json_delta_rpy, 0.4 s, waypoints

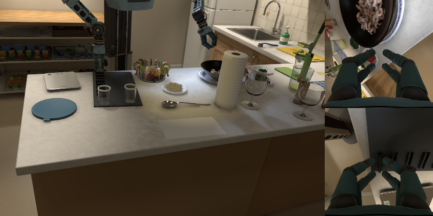R 204 -369 964, 0 0 -100, 85 -53 0, 14, tips 19 -15 131, 19 15 131, -19 15 131, -19 -15 131. L 511 308 1075, 57 12 -81, -80 -13 -58, 15, tips 19 16 131, 19 -15 131, -19 -16 131, -19 15 131. Base. Camera 1552 -1268 1570, -59 65 -47, 70 70 9

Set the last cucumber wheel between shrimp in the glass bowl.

{"right": {"position": {"x": 0.2, "y": -0.5, "z": -10.8}, "rotation": {"roll": -0.1, "pitch": 0.0, "yaw": 0.0}, "thumb": {"thumb_x": 0.0, "thumb_y": -0.7, "thumb_z": -0.1}, "index": {"index_x": 0.0, "index_y": -0.5, "index_z": -0.3}, "middle": {"middle_x": 0.0, "middle_y": 0.1, "middle_z": 0.0}, "ring": {"ring_x": 0.0, "ring_y": -0.1, "ring_z": 0.0}}, "left": {"position": {"x": 0.2, "y": -0.3, "z": 0.0}, "thumb": {"thumb_x": 0.0, "thumb_y": 0.3, "thumb_z": 0.2}, "index": {"index_x": 0.0, "index_y": -0.4, "index_z": -0.2}, "middle": {"middle_x": 0.0, "middle_y": -0.1, "middle_z": -0.1}, "ring": {"ring_x": 0.0, "ring_y": 0.4, "ring_z": -0.1}}, "base": {"forward": -0.1, "left": 0.0, "turn_left": 0.0}}
